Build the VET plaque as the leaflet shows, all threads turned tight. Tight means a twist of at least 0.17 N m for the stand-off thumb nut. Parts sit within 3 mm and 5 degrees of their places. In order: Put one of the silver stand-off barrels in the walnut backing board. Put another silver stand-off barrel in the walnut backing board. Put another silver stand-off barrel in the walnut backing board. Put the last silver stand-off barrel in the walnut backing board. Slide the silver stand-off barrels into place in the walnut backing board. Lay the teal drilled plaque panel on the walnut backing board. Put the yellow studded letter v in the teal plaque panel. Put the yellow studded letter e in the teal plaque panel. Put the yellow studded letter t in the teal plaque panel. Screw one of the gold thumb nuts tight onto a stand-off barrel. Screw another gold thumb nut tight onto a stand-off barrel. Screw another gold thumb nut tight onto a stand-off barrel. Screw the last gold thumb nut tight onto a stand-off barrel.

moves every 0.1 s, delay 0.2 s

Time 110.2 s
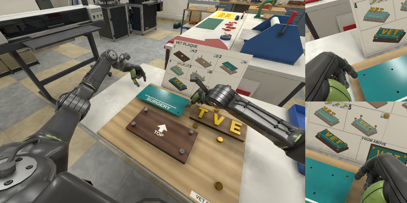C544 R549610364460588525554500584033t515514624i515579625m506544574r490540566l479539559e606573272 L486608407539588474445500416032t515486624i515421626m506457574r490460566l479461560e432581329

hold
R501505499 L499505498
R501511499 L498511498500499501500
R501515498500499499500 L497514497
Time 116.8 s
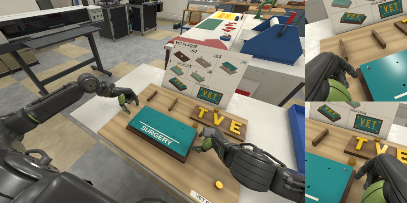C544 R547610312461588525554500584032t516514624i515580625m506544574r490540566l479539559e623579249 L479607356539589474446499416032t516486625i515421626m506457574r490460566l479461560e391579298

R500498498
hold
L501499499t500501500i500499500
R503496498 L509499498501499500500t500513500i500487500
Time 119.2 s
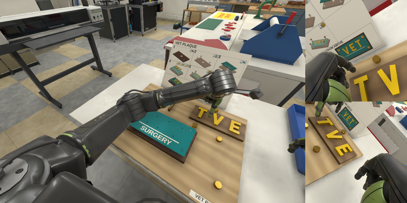C544 R610592286492600503505498600032t515514624i515580625m506544574r490540566l479539559e629551187 L572602350503600498463499407055t515501625i515406626m506457574r490460566l479461560e484579328

R518495492499495496500 L510518500e508491498
R510497495499497497500 L499515501e499499501
hold
L498501499
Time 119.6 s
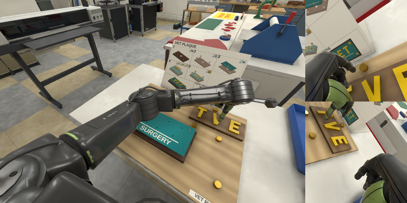C544 R620590282499600501496499600032t515514624i515580625m506544574r490540566l479539559e626550183 L581609349500600500464500407055t515501625i515406626m506457574r490460566l479461560e495572325

hold
hold
hold
L498499500
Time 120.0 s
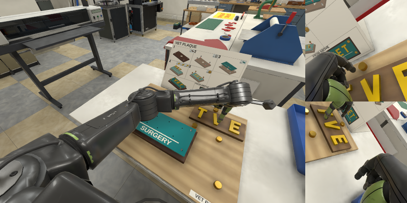C544 R621590282499600500496500600032t515514624i515580625m506544574r490540566l479539559e627550183 L581610349501600500464500407055t515501625i515406626m506457574r490460566l479461560e495572325

R496498501 L497499501
L497499500
hold
hold
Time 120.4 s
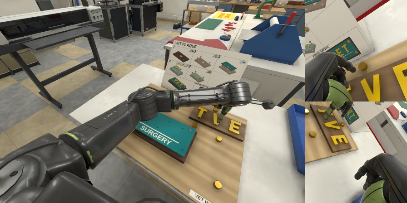C544 R620590282499600500496500600032t515514624i515580625m506544574r490540566l479539559e627550183 L581610350501600500464500407055t515501625i515406626m506457574r490460566l479461560e495572325

R499499499
L498500500
L498506500e501497501
L498513500500500501500e500496501
L498516500e501496501
L499517500e500495501
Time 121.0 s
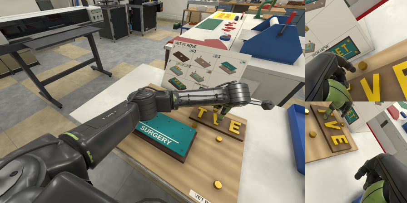C544 R620590282499600500496500600032t515514624i515580625m506544574r490540566l479539559e627550183 L580612349500600500464500407055t515501625i515406626m506457574r490460566l479461560e494572325

L499513500e501497500
L499509500e501499499
L499504499e501500499
Le501500499
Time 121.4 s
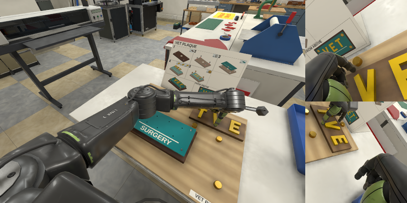C544 R620590282499600500496500600032t515514624i515580625m506544574r490540566l479539559e627550183 L580619350499600500464500407055t515501625i515406626m506457574r490460566l479461560e494570326

L498499499
hold
Lt500496500i500505500
hold
hold
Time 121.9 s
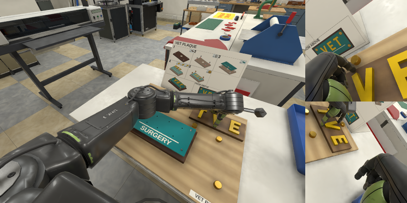C544 R620590282499600500496500600032t515514624i515580625m506544574r490540566l479539559e627550183 L580620350500600500464500407055t515501625i515406626m506457574r490460566l479461560e494570326

Lt500496500i500504500
Li500505500
Lt500496500
Lt500498500i500502500
Lt500492500i500508500m500500498r500500499l500499499
Lt500486500i501514500m500500497r500500497l501500497
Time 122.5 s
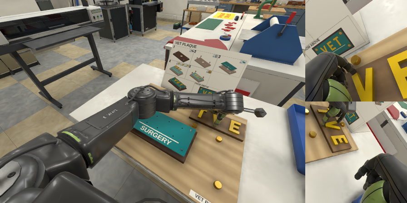C544 R620590282499600500496500600032t515514624i515580625m506544574r490540566l479539559e627550183 L580620350500600500464500407046t516495625i515413625m506457574r490460566l479461560e494570326

Lt500484500i501516500m500500497l501500497
Lt500483499i501517499m500500497r500500497l501499497
Lt501483499m500500497r500500497l501500497
Lm500500497l500500498
Lm500500497r500500497l500500498
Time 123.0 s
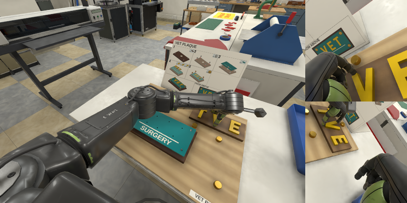C544 R620590282499600500496500600032t515514624i515580625m506544574r490540566l479539559e627550183 L580620350500600500464500407044t515494625i515414626m506456570r491460562l479460556e494570326

hold
Li501516499m500500497r499499497l500499498
L499497499
L499494500m500500497l500499498
L499491500
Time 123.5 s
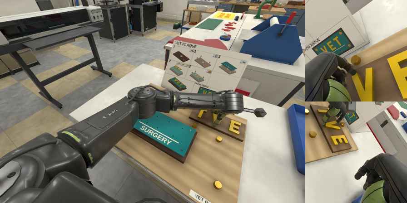C544 R620590282499600500496500600032t515514624i515580625m506544574r490540566l479539559e627550183 L580620350500600500464500407044t515494625i515414626m506456566r490459558l479460553e494570326

L499488499m500499498r500499499l500499499
L499481499e500484503
L497474500e500476505
L491466500r500499499e495476507
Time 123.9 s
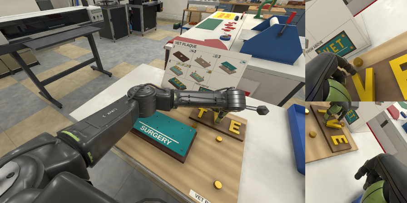C544 R620590282499600500496500600032t515514624i515580625m506544574r490540566l479539559e627550183 L580616349500600500464500407044t515494625i515414626m506456563r490459557l478459551e494569326

L483461499
L467472499
L454487499
L448497499
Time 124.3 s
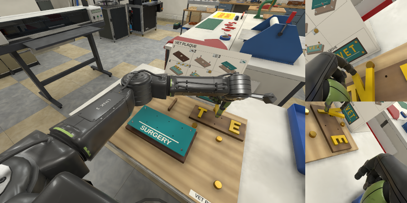C544 R620590282499600500496500600032t515514624i515580625m506544574r490540566l479539559e627550183 L575602349500600500464500407044t515494625i515414626m506455563r490458556l478458551e490559330

L447499499e454502513
L447500498e452500510
L447500498e450499507
L447501498
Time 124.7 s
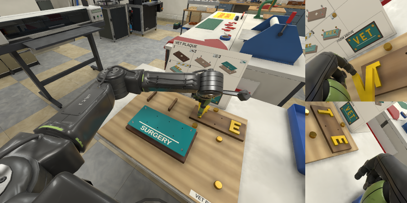C544 R620590282499600500496500600032t515514624i515580625m506544574r490540566l479539559e627550183 L554600349500600500464501407044t515494625i515414626m506455563r490458556l478458551e471559337

L447500499
L447500499
L448500498
L448500498
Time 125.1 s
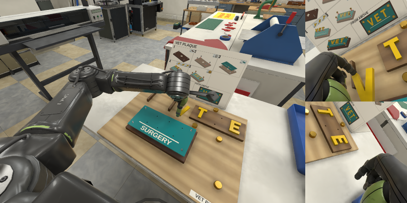C544 R620590282499600500496500600032t515514624i515580625m506544574r490540566l479539559e627550183 L531601348500600501464501407044t515494625i515414626m506455563r490458556l478458551e449560339

L448500499
L451504499
L457508499
L473514499500499500500
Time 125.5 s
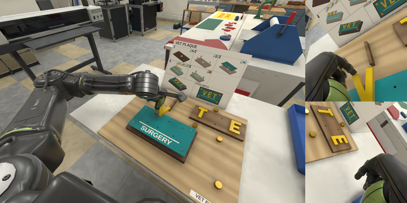C544 R621590282499600500496500600032t515514624i515580625m506544574r490540566l479539559e627550183 L509601348500600501464501407044t515494625i515414626m506455563r490458556l478458551e426560333

L490518499
L498512499
L500503500
hold
